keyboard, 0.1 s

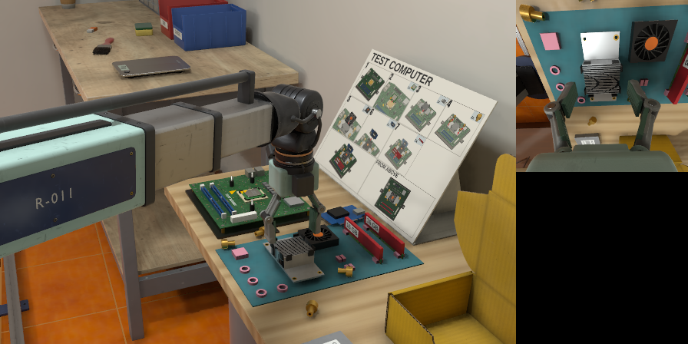R 58 563 976, 0 100 0, 93 0 38, 73. Base. Camera 628, 0 42 91, 100 1 0

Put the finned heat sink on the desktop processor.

> f5
